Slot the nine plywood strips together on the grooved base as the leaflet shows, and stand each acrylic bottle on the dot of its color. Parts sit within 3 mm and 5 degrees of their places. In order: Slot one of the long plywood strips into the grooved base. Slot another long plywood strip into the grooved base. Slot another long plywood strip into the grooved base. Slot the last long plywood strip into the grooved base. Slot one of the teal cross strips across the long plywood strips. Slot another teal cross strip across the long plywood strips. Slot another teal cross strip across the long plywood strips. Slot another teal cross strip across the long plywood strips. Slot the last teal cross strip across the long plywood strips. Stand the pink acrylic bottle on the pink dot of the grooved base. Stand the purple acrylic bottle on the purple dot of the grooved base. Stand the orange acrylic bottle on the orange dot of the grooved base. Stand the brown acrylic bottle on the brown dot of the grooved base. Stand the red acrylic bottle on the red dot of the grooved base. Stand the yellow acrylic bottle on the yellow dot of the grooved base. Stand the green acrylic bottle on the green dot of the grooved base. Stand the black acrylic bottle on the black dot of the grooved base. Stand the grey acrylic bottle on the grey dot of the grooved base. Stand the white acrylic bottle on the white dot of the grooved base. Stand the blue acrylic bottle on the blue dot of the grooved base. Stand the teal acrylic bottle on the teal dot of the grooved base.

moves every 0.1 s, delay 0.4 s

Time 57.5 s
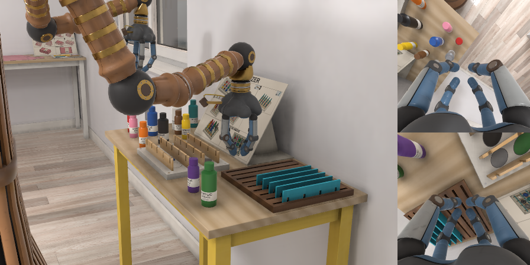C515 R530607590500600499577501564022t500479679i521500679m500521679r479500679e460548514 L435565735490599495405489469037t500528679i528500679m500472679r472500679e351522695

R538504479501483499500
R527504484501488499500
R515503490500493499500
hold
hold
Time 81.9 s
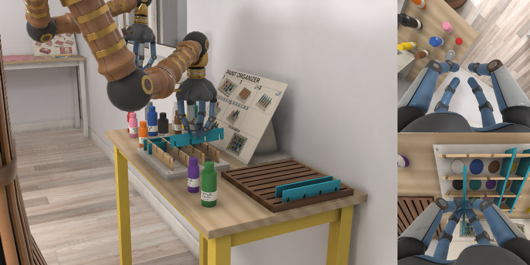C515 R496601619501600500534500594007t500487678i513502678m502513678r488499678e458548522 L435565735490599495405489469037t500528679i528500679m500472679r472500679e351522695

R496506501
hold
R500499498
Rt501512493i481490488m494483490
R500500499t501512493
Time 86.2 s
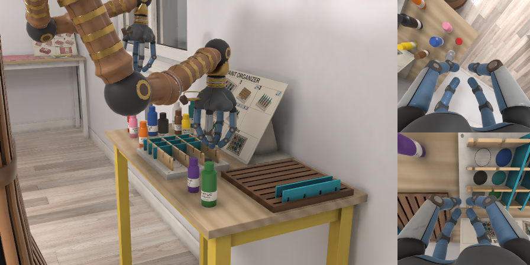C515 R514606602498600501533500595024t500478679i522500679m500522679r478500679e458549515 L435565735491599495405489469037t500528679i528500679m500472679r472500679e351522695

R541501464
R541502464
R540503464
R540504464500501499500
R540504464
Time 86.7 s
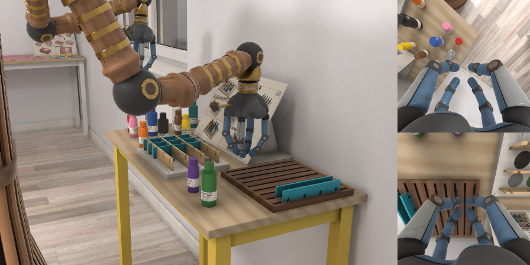C515 R537606582498600500533500594024t500478679i522500679m500522679r478500679e465547508 L435565735491599495405489469037t500528679i528500679m500472679r472500679e351522695

R539504464
R537504467
R530504474e520486492
R520504481e514489494
R509502490
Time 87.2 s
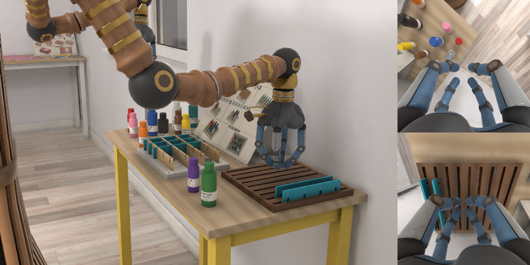C515 R559609563499600500534500594024t500478679i522500679m500522679r478500679e475542503 L435565735491599495405489469037t500528679i528500679m500472679r472500679e351522695

hold
R499499499500500499500
hold
R499501499t500502500i498500500m500498500r502500500
R499507499500500499500t500503499i494500498m500495498r505500498
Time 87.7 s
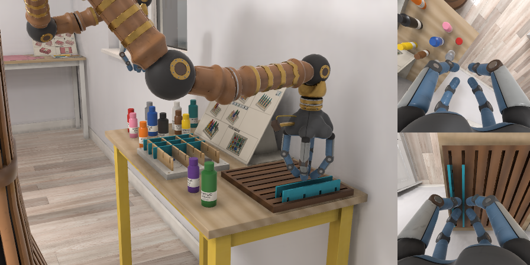C515 R574611551499600500534500594024t500478679i522500679m500522679r478500679e483536500 L435565735491599495405489469037t500528679i528500679m500472679r472500679e351522695

R498513498t500501500i498500500m500498500r502500500
R498514498
R499511499
R499506499
hold
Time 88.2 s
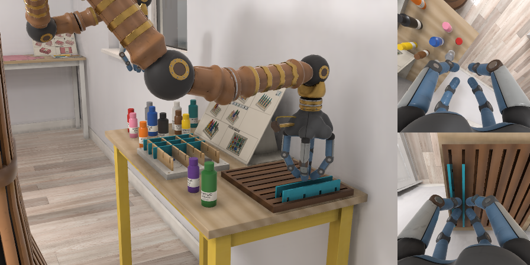C515 R574612551500600500534500594020t500480678i520500679m500520679r480500679e482536500 L435565735491599495405489469037t500528679i528500679m500472679r472500679e351522695

hold
Rt500502500i497500500m500497500r503500500
Rt500504500i495500500m500495500r505500500
Rt500504500i494500500m500495500r506500500
Rt500504501i494500500m500495500r506500500
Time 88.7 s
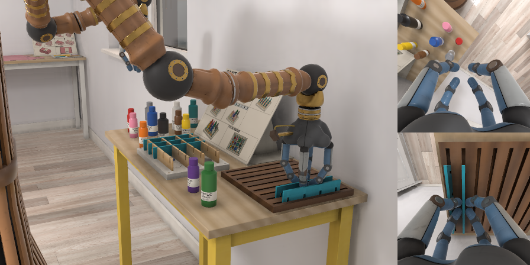C515 R573618551500600500534500594020t500480679i519500679m500519679r480500679e482537500 L435565735491599495405489469037t500528679i528500679m500472679r472500679e351522695

Rt500502499i496500498m500496498r504501498
Rt500506496i489499493m499490494r511501493
Rt500511492i483499488m499483489r517501488
Rt500512492i482498488m498482488r518502488
R500497499t500511494m498484490r515504491
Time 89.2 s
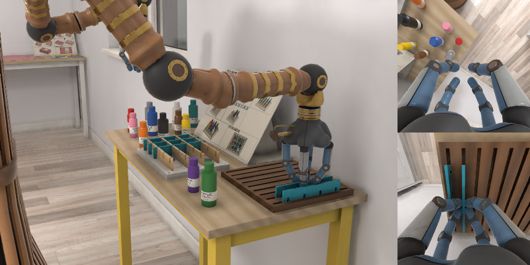C515 R573617551500600500534500594013t500483679i516500680m500516679r484499680e482537500 L435565735491599495405489469037t500528679i528500679m500472679r472500679e351522695

R500490499t500510494i484497490
R498483500i484496490
R489482506r515505491
R479485514
R469488521500500500500
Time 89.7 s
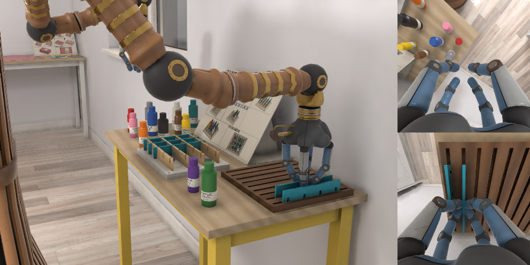C515 R573617551500600500534500594007t500486677i513502678m501513677r488498677e482537500 L435565735491599495405489469037t500528679i528500679m500472679r472500679e351522695

R462491527
R459493530i484495490m497484490r514506491
R459493530
R460494529
R460494529i484494490r514507492e486507508
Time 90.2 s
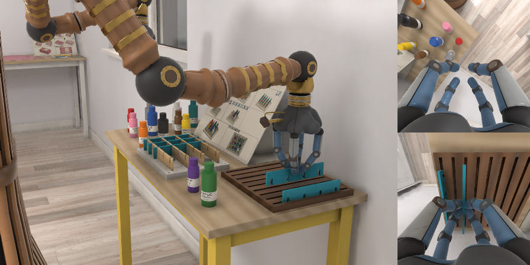C515 R565609557501600500534500594007t500486677i513502678m501513677r488498677e476541501 L435565735490599495405489469037t500528679i528500679m500472679r472500679e351522695

R459495530e487506508
R459495529e487505510
R459495529e487505510
R459495530i484493490m496484491
R459495530
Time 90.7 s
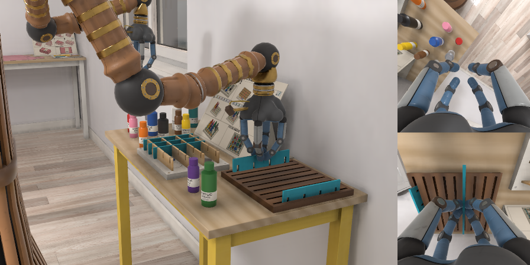C515 R546606572501600500534500594007t500486677i513501678m501513677r488498677e465547505 L435565735491599495405489469037t500528679i528500679m500472679r472500679e351522695

R459496529
R460497529i484492490m496484490r514508491
R460496530
R459496530
R459497529t501511494i484491490r514509492
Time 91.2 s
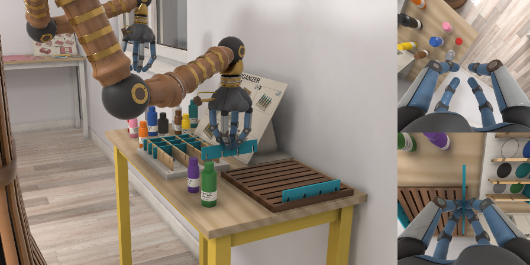C515 R521603591501600500534500594008t500486677i513501678m501513678r488498677e456550511 L435565735491599495405489469037t500528679i528500679m500472679r472500679e351522695

R462498526
R468500522
R479504514
R490508506501499500500
R497506501t501511493i484490489m495484490r514510491
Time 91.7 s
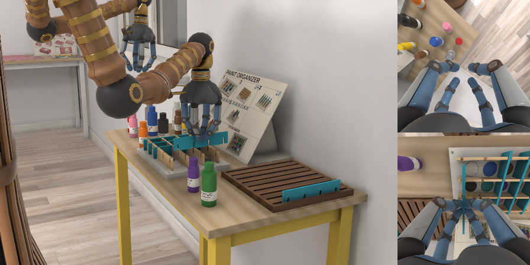C515 R499601609501600500534500594007t500486677i513501678m501513677r488498677e452551517 L435565735490599495405489469037t500528679i528500679m500472679r472500679e351522695

hold
hold
hold
R500503498501501500500
R500508498t501511494i484489490r514511492
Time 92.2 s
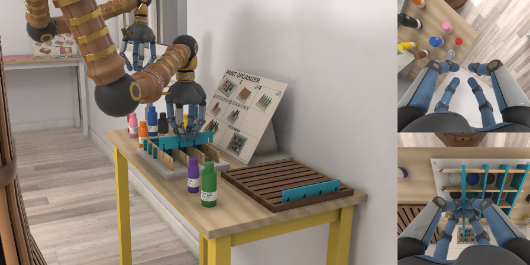C515 R489604616501600500533500594007t500486677i513501678m501513677r488498677e451551520 L435565735491599495405489469037t500528679i528500679m500472679r472500679e351522695

R499510498e501500498
R499511498e502499498
R500510498
R500509499501500500500
R499508499
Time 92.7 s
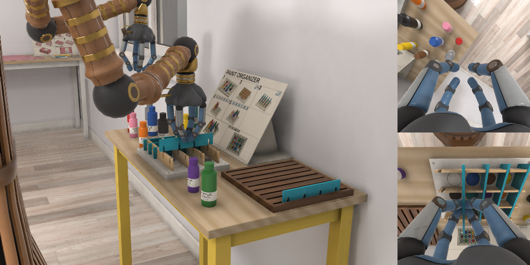C515 R489605616500600501534499594007t500486677i513501677m501513677r488498677e450552520 L435565735491599495405489469037t500528679i528500679m500472679r472500679e351522695

R499508499
R500508499
R500508498t501512493m494484490
R499507498
R499505499
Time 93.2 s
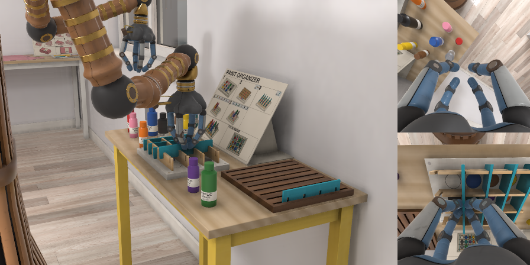C515 R489611616500600501534499594008t500486677i513501678m501513677r488498678e449552519 L435565735491599495405489469037t500528679i528500679m500472679r472500679e351522695

hold
hold
hold
R499502499t501506497i492496496m497492496r507504496
Rt500501500i499500500m500499500r501500500
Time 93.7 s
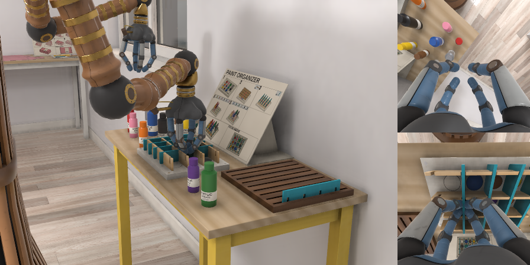C515 R489615616500600501534499594007t500486677i513501677m501512677r488498678e448552519 L435565735491599495405489469037t500528679i528500679m500472679r472500679e351522695

R499501498t500499500i501500500m500501500r499500500
R499500498t500498500i502500500m500502500r498501500
R499498499t500498499i502499499m499502499r498501499
R499494499t500497500i503499500m499503500r497501500
R499487499t500496500i504498500m499504500r496501500
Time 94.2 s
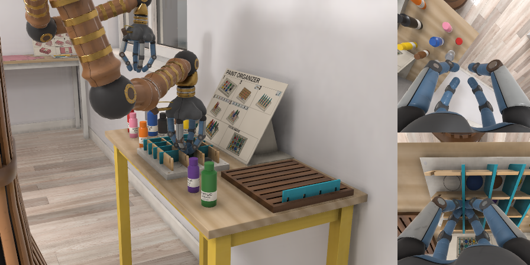C515 R489615616500600502534498594009t500485678i513501678m502513678r487497678e448552519 L435565735491599495405489469037t500528679i528500679m500472679r472500679e351522695

R501481497m499504500
R509482491t500499500i503499500r496501500
R519486483i503500501m499503501r497501501
R529492474t500500501r497501501
R536496469t500499501i502500501m499502501r498501501
R539497467499500500500
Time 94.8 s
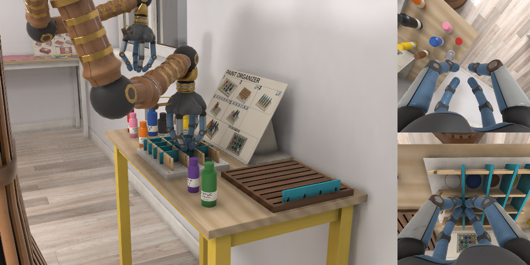C515 R490610616501600502534498594018t500480678i518500678m501517677r483498678e449552519 L435565735491599495405489469037t500528679i528500679m500472679r472500679e351522695

R540497466
R539498466
R539499466e516496489
R540499466i501500500
R540499466
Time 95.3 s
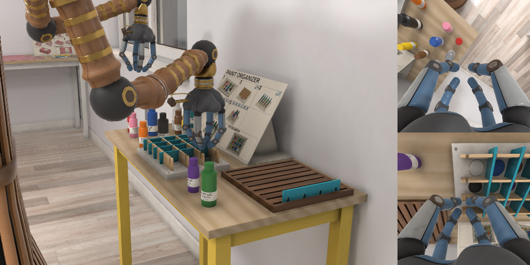C515 R506606602500600502534498594022t500479679i520500679m500520678r479499678e450552514 L435565735491599495405489469037t500528679i528500679m500472679r472500679e351522695

R539500466
R540500466499500500500
R540501466
R540502466
R539503466
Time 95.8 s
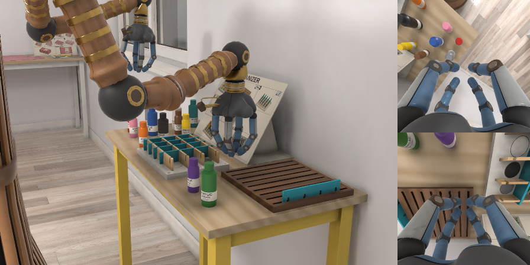C515 R528606584500600501534499594022t500479679i521500679m500521678r479499679e456550508 L435565735491599495405489469037t500528679i528500679m500472679r472500679e351522695

R539502466
R539503467
R539504466
R539504467e527483490
R537504468
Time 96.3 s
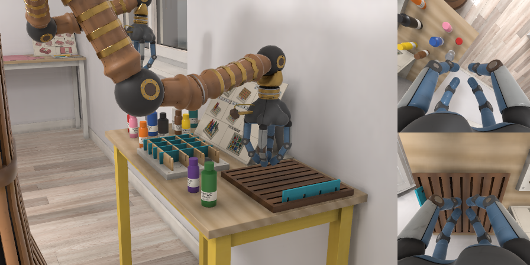C515 R550607566500600500534500594022t500479679i521500679m500521678r479499679e467546503 L435565735491599495405489469037t500528679i528500679m500472679r472500679e351522695

R528504475
R517504483
R508502492
hold
R499499499
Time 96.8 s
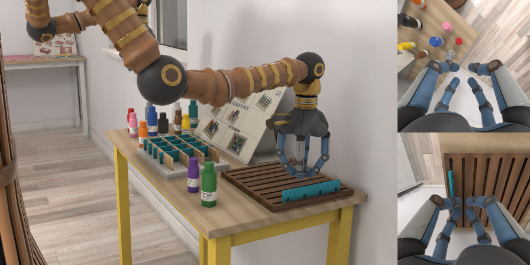C515 R572610548500600500534500594022t500479679i521500679m500521678r479500679e480538498 L435565735491599495405489469037t500528679i528500679m500472679r472500679e351522695

hold
R499501499t500501500i498500500m500499500r501500500
R499507499t500503498i496500498m500496498r504500498
R499512499t500501500i498500500m500499500r501500500
R499513499t500503499i496500498m500496498r504501498
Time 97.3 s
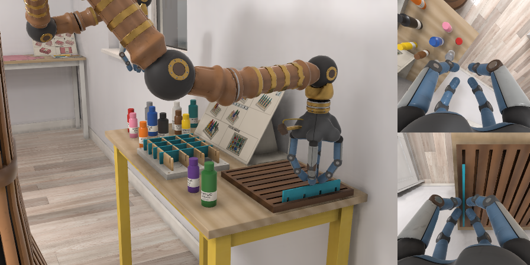C515 R577611544500600500534500594022t500479679i521500679m500521678r479500679e483536497 L435565735491599495405489469037t500528679i528500679m500472679r472500679e351522695

R499510499499500500500t500506498i492500496m500492496r509501496
R499505499t500499501i501500501m500502501r499500501
R499501499m500503502
Ri505499503m499505503r495501503
hold
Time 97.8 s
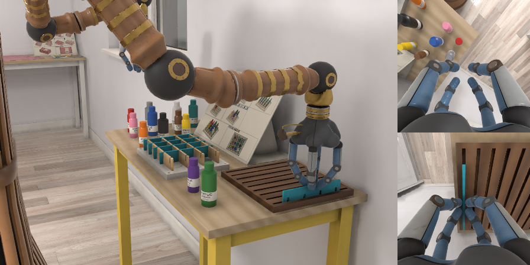C515 R577616544500600500534500594018t500481678i519500678m500519678r481500678e483536498 L435565735491599495405489469037t500528679i528500679m500472679r472500679e351522695

Rt500503500i498500500m500499500r502500500 L499498497
Rt500505500i495500500m500495500r506500500 L499498493500503499500e497496503
Rt500506500 L499499486500508498500e491493504
Rt500505500i495500500m500495500r506500500 L499509477500513498500e481488505
Rt500503498i496500498m500497498r504500498 L499522469500517497500e474481508
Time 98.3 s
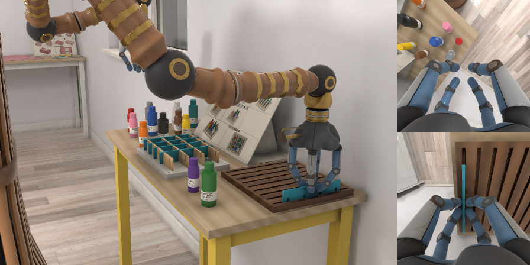C515 R577617544500600499534501594020t500480679i520500679m500520679r480500679e483536498 L435565735491599495405489469037t500528679i528500679m500472679r472500679e351522695

Rt500507495i489499493m500489493r511500493 L498530465500520497500e472475511
Rt500511493i482499489m499483489r517501489 L498534464500521496500e476471514
Rt500512493i481498488m498482489r517502489 L498536464499520496500e482478509
R499498499i483497490m497484491 L497536464499520497500e489494499
R499490499m497485491r515503491 L498535465500520497500e493502495
